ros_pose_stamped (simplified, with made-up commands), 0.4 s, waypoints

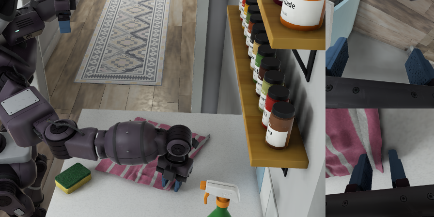R 727 -692 21, -8 5 -100, 80 -59 -10, 30. L 455 -53 270, 0 0 -100, 0 100 0, 94. Camera 501 -1605 990, 17 79 -59, 98 -20 1
right_pose: {position: {x: 0.7267, y: -0.6925, z: 0.0209}, orientation: {x: -0.891, y: -0.452, z: 0.023, w: 0.043}}
right_gripper: {position: 0.0296}
left_pose: {position: {x: 0.4554, y: -0.0527, z: 0.2697}, orientation: {x: 0.000, y: 1.000, z: 0.000, w: 0.000}}
left_gripper: {position: 0.0940}

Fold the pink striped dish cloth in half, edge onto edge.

right_pose: {position: {x: 0.7334, y: -0.6934, z: 0.0188}, orientation: {x: -0.892, y: -0.452, z: -0.003, w: -0.007}}
right_gripper: {position: 0.0502}
left_pose: {position: {x: 0.4560, y: -0.0525, z: 0.2692}, orientation: {x: 0.001, y: 1.000, z: 0.000, w: 0.000}}
